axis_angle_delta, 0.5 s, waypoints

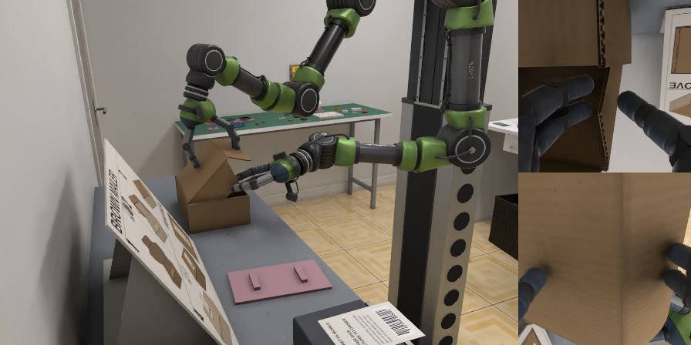R 607 -8 1090, -31 9 -95, -95 0 31, 95, tips 0 -56 146, 12 56 147, -12 56 146. L 583 103 1034, 92 -28 -29, 32 94 12, 19, tips 0 19 145, 12 -17 146, -12 -17 147. Base. Camera 842 988 1376, -32 -89 -32, -94 35 -4

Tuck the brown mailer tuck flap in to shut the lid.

right position: -0.1 0.0 -2.3; rotation: 0.03 -1.00 0.01 6.1; gripper: 9.5; thumb: 0.0 0.0 0.0; index: 0.0 -0.2 0.0; middle: 0.0 0.0 0.1
left position: -2.7 7.9 1.1; rotation: -0.93 0.18 0.31 3.0; gripper: 2.4; thumb: 0.0 0.3 0.0; index: 0.0 -0.3 0.0; middle: 0.0 -0.3 0.0
base: 0.0 0.0 0.0
